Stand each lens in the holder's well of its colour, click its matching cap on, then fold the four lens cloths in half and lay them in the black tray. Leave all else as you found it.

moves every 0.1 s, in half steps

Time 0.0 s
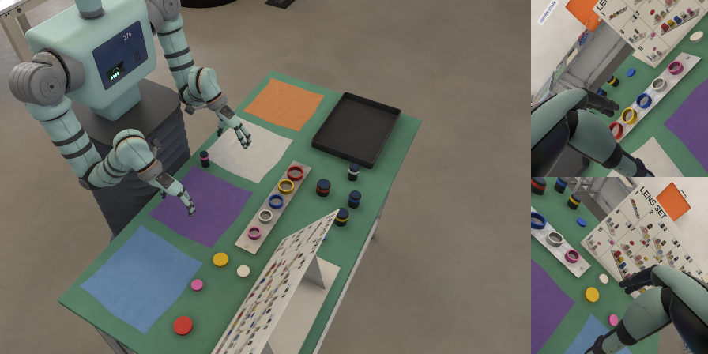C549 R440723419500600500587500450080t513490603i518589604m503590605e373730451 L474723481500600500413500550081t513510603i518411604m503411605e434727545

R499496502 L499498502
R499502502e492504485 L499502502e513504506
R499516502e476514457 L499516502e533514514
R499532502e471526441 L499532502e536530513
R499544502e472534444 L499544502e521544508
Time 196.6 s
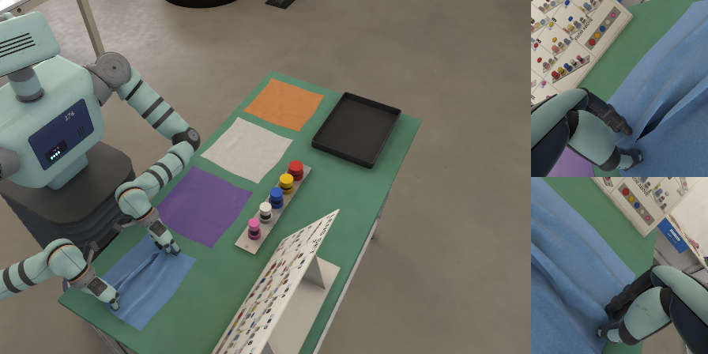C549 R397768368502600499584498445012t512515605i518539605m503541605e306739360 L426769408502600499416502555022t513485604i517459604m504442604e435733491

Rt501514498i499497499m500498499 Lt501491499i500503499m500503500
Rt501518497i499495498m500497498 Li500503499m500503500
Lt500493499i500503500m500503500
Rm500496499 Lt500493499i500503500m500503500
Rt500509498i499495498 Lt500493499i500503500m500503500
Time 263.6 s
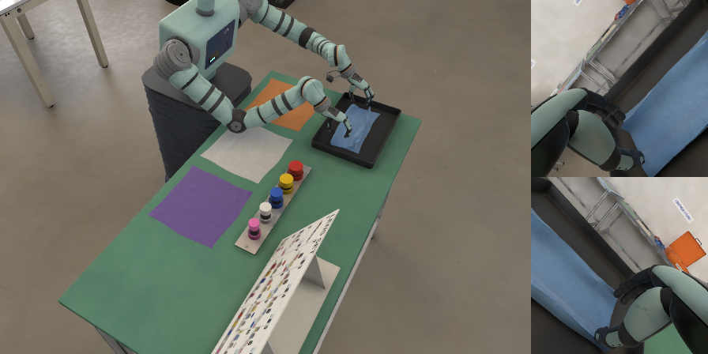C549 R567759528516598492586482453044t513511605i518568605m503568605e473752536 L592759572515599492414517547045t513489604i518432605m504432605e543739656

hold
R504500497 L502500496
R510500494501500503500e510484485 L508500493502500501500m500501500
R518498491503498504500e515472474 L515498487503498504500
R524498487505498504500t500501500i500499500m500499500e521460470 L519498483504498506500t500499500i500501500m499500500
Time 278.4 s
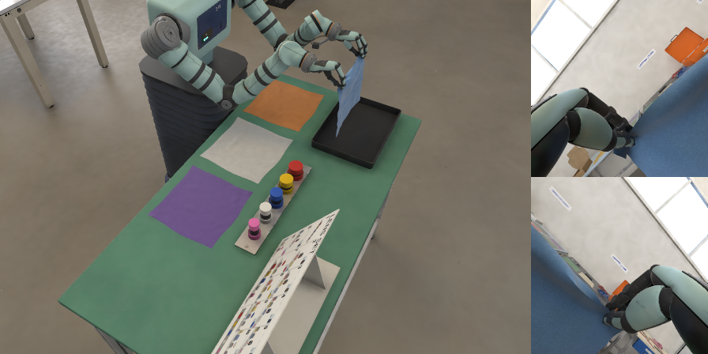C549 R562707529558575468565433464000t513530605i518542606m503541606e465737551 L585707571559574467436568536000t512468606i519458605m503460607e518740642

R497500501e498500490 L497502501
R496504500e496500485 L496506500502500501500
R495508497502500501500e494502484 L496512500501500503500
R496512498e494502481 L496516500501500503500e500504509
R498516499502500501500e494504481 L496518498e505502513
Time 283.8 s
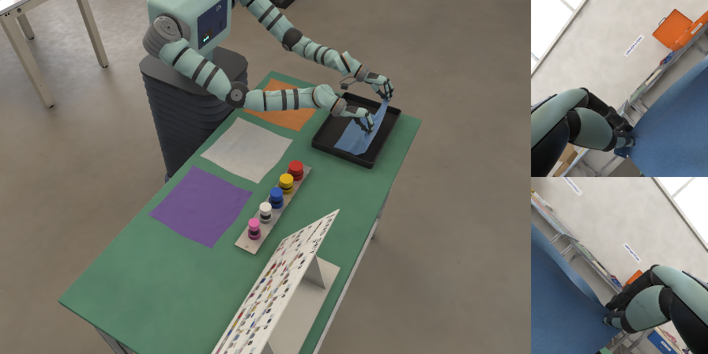C549 R589743513553580471570440462000t513530605i518542606m503541606e475718531 L613742555554579471431561539000t512468606i519458605m503460607e526729634

R492522503502500501500 L493524501501500503500
R489522504502500501500 L490522502501500503500
R489522504501500503500 L489522504501500503500
R488522505501500503500 L490524506501500503500
R488522507503500504500 L490524506501500503500
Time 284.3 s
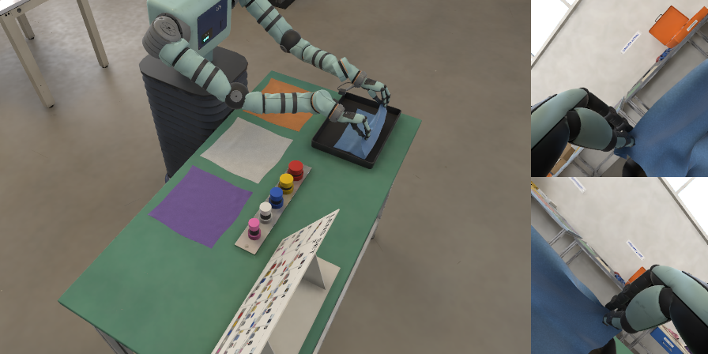C549 R587750514551581472571441461000t513530605i518542606m503541606e474721532 L611750556552581472429559539000t512468606i519458605m503460607e524731635

R486522506 L488522505501500503500
R486520506501500503500 L486520506503500504500
R485518508503500504500 L485518508e498504508
R483518507503500504500 L484516510503500504500
R482516509503500504500 L484516510503500504500
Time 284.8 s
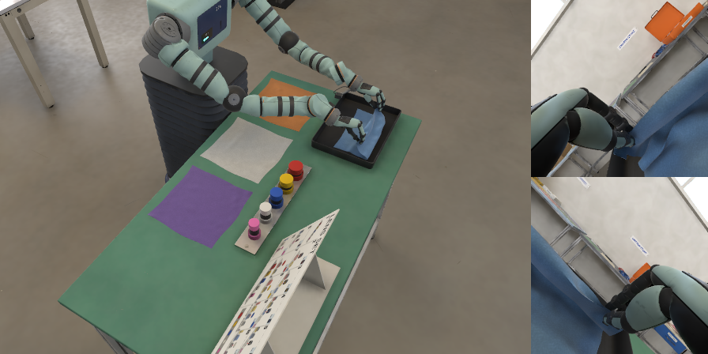C549 R584757516549583474573445460000t513530605i518542606m503541606e471724533 L608756558549583473427556540000t512468606i519458605m503460607e522734637

R482514509e492508494 L482518509503500504500
R482514509501500503500 L482516509503500504500
R483512507502500505500 L485514508
R484510510 L485510508501500503500
R484508510503500504500 L485508508500500504500
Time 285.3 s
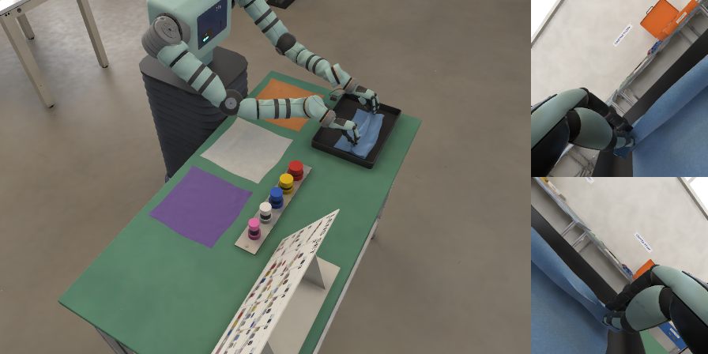C549 R580762518546585475575448459000t513530605i518542606m503541606e468728532 L604761560547585475426553541000t512468606i519458605m503460607e520737639

R485506508 L485506508503500504500
R486506506501500503500 L487504509
R486504506501500503500 L488506507501500503500
R488502505 L491504505
R492500503 L494500504
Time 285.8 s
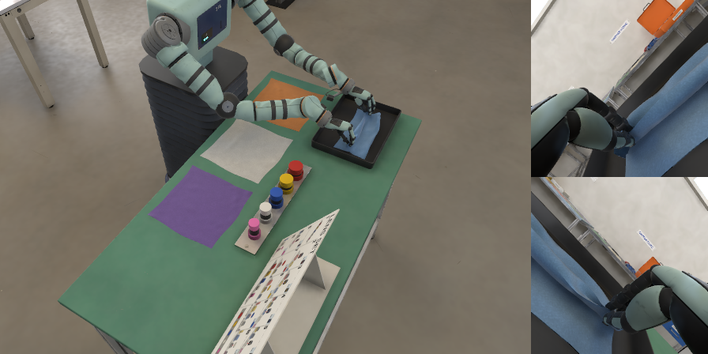C549 R577764520544587476576450458000t513530605i518542606m503541606e465731532 L601764561544586476424551542000t512468606i519458605m503460607e518739641

R495498502t500509497i499496498m500500498 Lt501490497i499504498m500501498
Rt500501498i500505500m500507499 Lt501500499i499494501m500493499
Rt500496499i500511501m500511500 L497496501t501507499i500488501m500487500
Rt500495499i500512500m501511500 Lt501509499i499489500m501486500
Ri500512499 Li499491499m501491499
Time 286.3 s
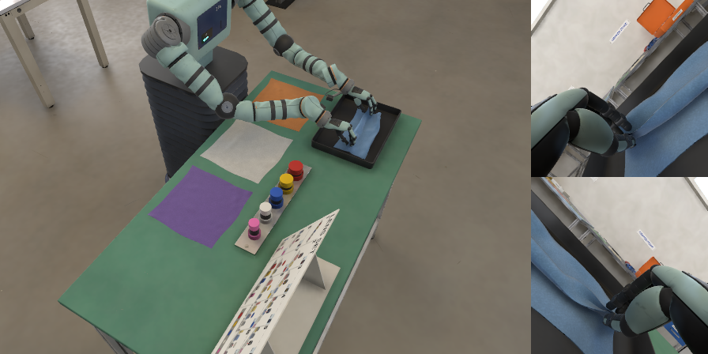C549 R576764520544587476576450458009t513528604i518548607m503551605e465731532 L600764562544586476424550542010t513471605i518449606m503449606e518740641

Ri500507499 Lt500504499i499497499m500497499
Ri500503499m500501500 Lt500501500
Rt500497501i500502500m500502500 Lt500502500i500498500m500498500
Rt500493501i500506500m500507500 L496496503t500507500i500493500m500493500
R495494502 L495494502
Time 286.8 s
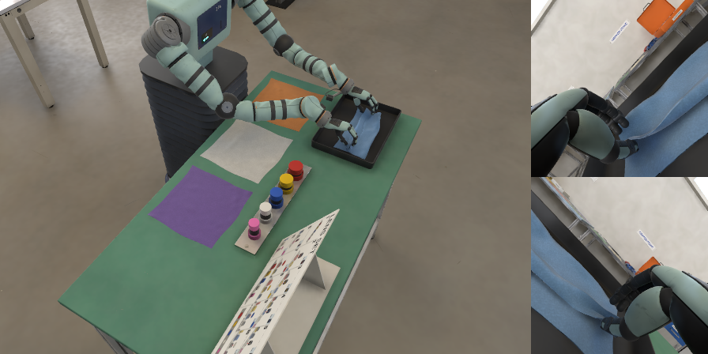C549 R576764520544587476576450458020t513523605i518556605m504556605e465731532 L600764562544586476424551542020t513477604i517444605m503444605e518740641

R492494503t500495500i500505500m500505500 L494494504
R492494503 L494494504
hold
R496496503 L495496502
hold
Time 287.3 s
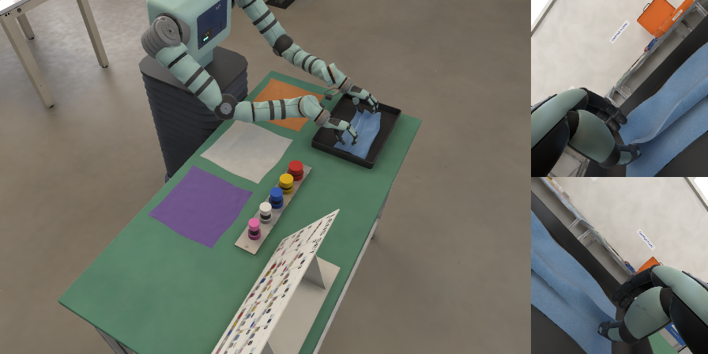C549 R575764521544587476576450458030t512518605i518560605m504561605e464732531 L599764562544586476424550542030t513482604i517439605m503439605e517740642

hold
hold
R497492501502500501500 L497494501502500501500
R496490500 L497490501
R496484500503500504500 L497484501503500504500
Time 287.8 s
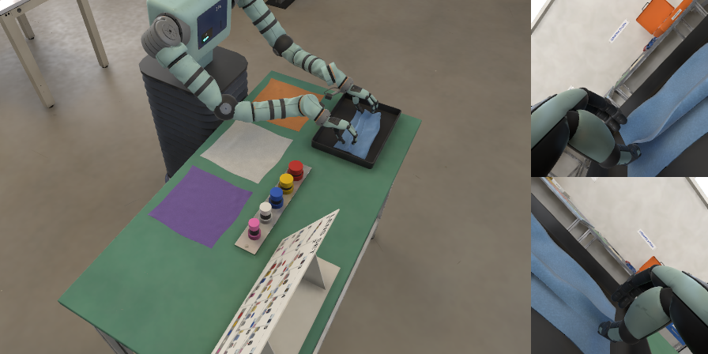C549 R575763521543587477576451458030t512518605i518560605m504561605e464732531 L599763562544587477424549542030t513482604i517439605m503439605e517740642

R496480500504500506500 L496480503504500506500
R500476500503500508500 L500478500503500508500
R505478498505500509500 L506478496505500509500
R512482495506500510500 L512482495506500510500
R514486494506500510500 L512486493506500510500
